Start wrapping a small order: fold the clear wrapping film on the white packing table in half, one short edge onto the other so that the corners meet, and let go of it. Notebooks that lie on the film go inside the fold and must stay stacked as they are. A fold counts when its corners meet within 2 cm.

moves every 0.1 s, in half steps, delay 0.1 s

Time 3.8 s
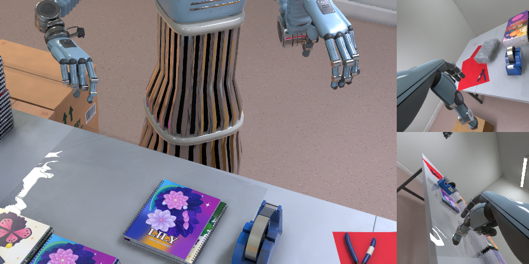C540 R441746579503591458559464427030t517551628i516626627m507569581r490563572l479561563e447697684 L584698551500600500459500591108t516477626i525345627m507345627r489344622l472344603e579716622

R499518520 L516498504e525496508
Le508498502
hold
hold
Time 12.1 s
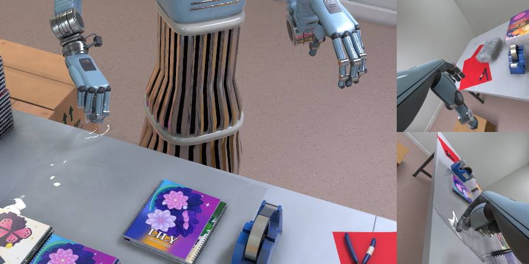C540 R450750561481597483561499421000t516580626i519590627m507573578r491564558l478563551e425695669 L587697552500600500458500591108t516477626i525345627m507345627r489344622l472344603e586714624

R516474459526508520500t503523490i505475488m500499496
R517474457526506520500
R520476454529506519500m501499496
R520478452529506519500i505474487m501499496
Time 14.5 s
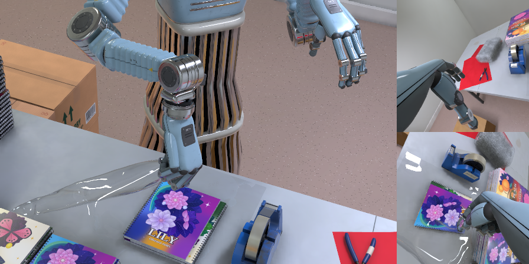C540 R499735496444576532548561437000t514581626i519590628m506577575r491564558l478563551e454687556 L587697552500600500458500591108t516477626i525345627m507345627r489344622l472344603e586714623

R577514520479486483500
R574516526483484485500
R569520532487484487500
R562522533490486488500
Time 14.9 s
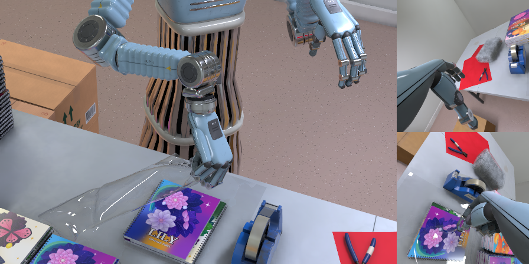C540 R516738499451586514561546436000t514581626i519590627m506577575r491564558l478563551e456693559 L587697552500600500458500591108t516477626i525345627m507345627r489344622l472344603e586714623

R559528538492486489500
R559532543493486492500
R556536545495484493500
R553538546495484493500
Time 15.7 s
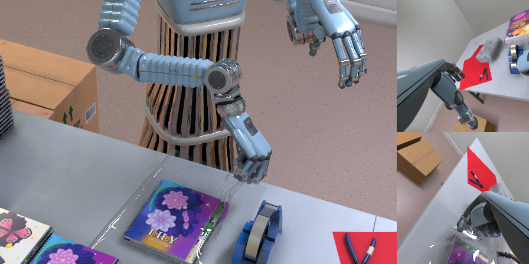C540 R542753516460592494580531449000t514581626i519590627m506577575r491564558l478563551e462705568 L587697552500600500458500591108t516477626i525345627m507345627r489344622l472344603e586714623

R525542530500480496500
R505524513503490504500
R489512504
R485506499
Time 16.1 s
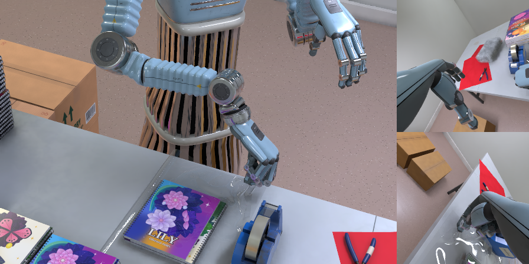C540 R547762522463592488587530461000t514581626i519590627m506577575r491564558l478563551e463708570 L587697552500600500458500591108t516477626i525345627m507345627r489344622l472344603e586714623

R485504499
hold
hold
hold
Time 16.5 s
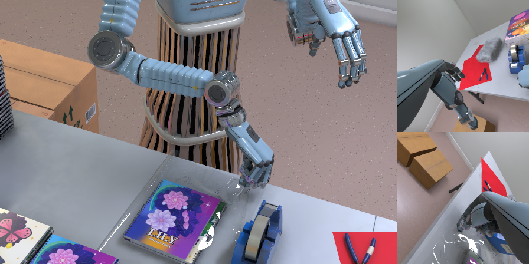C540 R545763522463592488587530461000t514581626i519590627m506577575r491564558l478563551e461708571 L587697552500600500458500591108t516477626i525345627m507345627r489344622l472344603e586714623

hold
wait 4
R510496507t504520491i504477489m500498498
R518494513501500503500t503508497i502492495m500497500r499500504l501500502
R514494512t502491501i498514500m501495504r500499505l501499505
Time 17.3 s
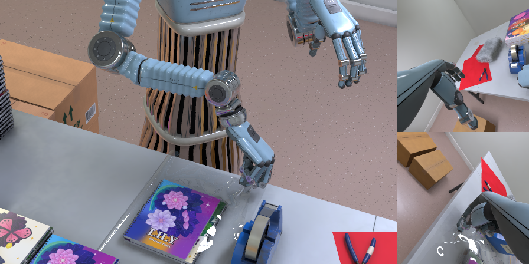C540 R545763522463592489587531461000t514581626i519590627m506577575r491564558l478563551e461708571 L587697552500600500458500591108t516477626i525345627m507345627r489344622l472344603e586714623

Rt502484501i497524500m501496503r500499511l502498510
R499500502t501483501i496525501m501497501r500500506
Ri498513500m500498500r500500503l501500505
Rt500497501i499503500m500497503r500500503l501500502
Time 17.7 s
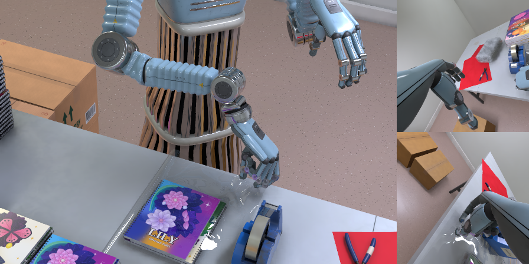C540 R547762524461592489586532461008t516568627i517612628m507572579r491563568l479560560e463708571 L587697552500600500458500591108t516477626i525345627m507345627r489344622l472344603e586714623

R503500504t500499501i500499500
R513498515t500502499r500500503l501500501
R524496528t500503498
R526488533497500496500t499502498
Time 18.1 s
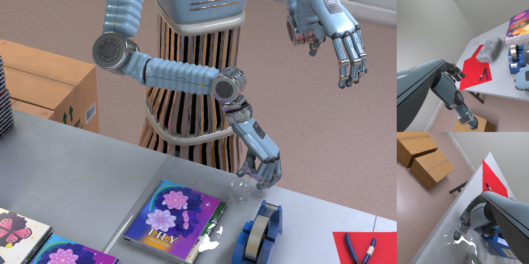C540 R548762525461592489586532461015t517562629i516615628m507570582r491563571l479560563e464709571 L587697552500600500458500591108t516477626i525345627m507345627r489344622l472344603e586714623

R521478530496500494500
R512470526497500492500
R508466520496500489500
R505466513496500491500t499501500
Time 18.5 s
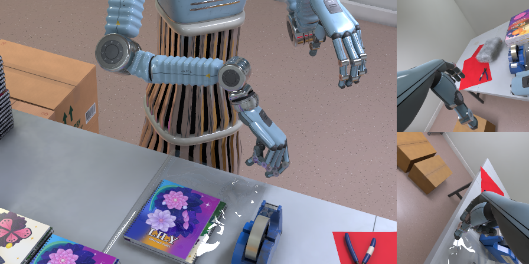C540 R553758532465593487588527460014t517563627i516615628m507570582r491563571l479560563e465711573 L587697552500600500458500591108t516477626i525345627m507345627r489344622l472344603e586714623

R500466509497500492500
R496464507496500491500
R493462505496500491500
R492462507496500489500
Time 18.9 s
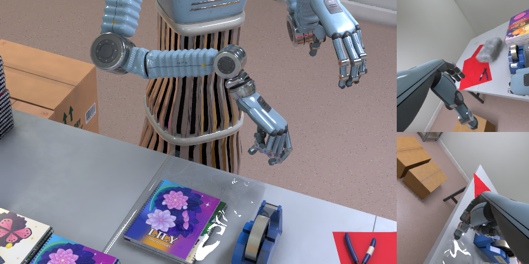C540 R554750534472595484589519460014t517563627i516615628m507570582r491563571l479560563e461711575 L587697552500600500458500591108t516477626i525345627m507345627r489344622l472344603e586714623

R489460508496500489500
R487456507495500488500
R487460507496500491500
R491476504498500495500
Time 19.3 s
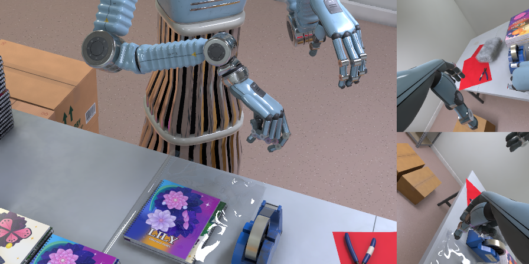C540 R552741535480596481591510459014t517563627i516615628m507570582r491563571l479560563e456711576 L587697552500600500458500591108t516477626i525345627m507345627r489344622l472344603e586714623

R497492501
hold
hold
hold
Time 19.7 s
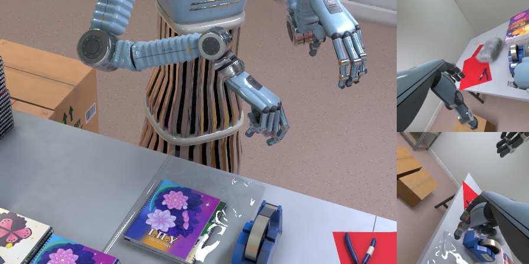C540 R551738535483596480591508459014t517563627i516615628m507570582r491563571l479560563e454710576 L587697552500600500458500591108t516477626i525345627m507345627r489344622l472344603e586714623

hold
hold
hold
hold
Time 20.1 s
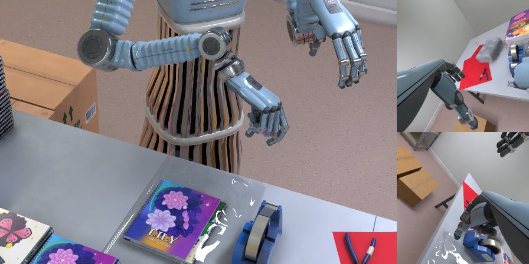C540 R551738535483596480591508459014t517563627i516615628m507570582r491563571l479560563e454710576 L587697552500600500458500591108t516477626i525345627m507345627r489344622l472344603e586714623

hold
hold
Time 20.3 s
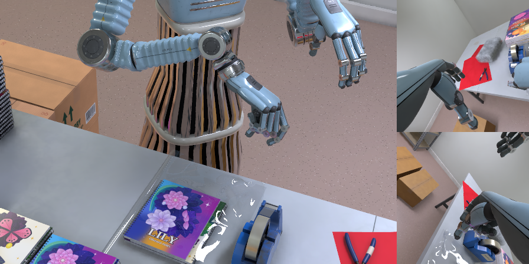C540 R551738535483596480591508459014t517563627i516615628m507570582r491563571l479560563e454710576 L587697552500600500458500591108t516477626i525345627m507345627r489344622l472344603e586714623

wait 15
Rt500501500m500499500
hold
hold
Rt499501500
done
